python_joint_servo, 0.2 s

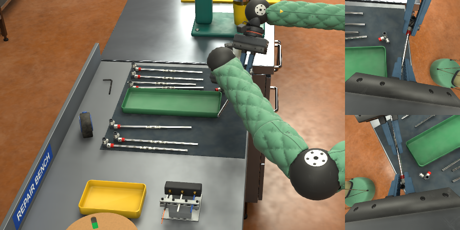R joints 78 -16 -67 42 -85 81 -66, 849 435 979, -28 53 -80, 88 47 0, 13. L joints 63 72 -61 94 -74 67 -46, 806 514 969, 27 -51 -82, -88 -48 1, 7. Torso joints 652. Camera -307 1536 1990, 66 -46 -60, -60 -80 -5
right.servo_j([1.355, -0.277, -1.170, 0.729, -1.477, 1.416, -1.143])
right.gripper.move(0.013)
left.servo_j([1.092, 1.252, -1.060, 1.640, -1.291, 1.177, -0.796])
left.gripper.move(0.007)
torso.move(0.652)

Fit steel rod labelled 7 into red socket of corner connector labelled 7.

right.servo_j([1.347, -0.286, -1.164, 0.730, -1.469, 1.406, -1.145])
right.gripper.move(0.000)
left.servo_j([1.089, 1.243, -1.058, 1.643, -1.284, 1.160, -0.794])
left.gripper.move(0.000)
